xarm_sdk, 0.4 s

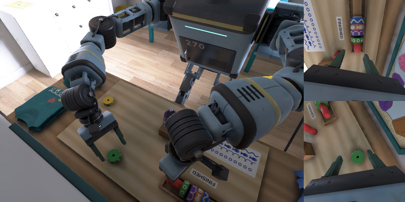R 690 -80 877, 11 48 -87, 97 -26 -1, 76. L 647 148 924, -1 0 -100, 96 -26 -1, 56. Base. Camera 818 192 1416, -53 -39 -75, -55 84 -4
right.set_servo_cartesian([689.6, -80.3, 876.7, -179.0, -29.6, 74.7])
right.set_gripper_position(586)
left.set_servo_cartesian([647.5, 147.8, 923.6, -179.2, 0.3, 74.7])
left.set_gripper_position(432)
base.move(0.0, 0.0, 0.0)

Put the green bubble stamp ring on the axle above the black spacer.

right.set_servo_cartesian([695.9, -81.0, 874.7, -179.5, -29.6, 74.7])
left.set_servo_cartesian([647.2, 147.8, 923.5, -179.2, 0.3, 74.7])
base.move(0.0, -0.2, 0.0)
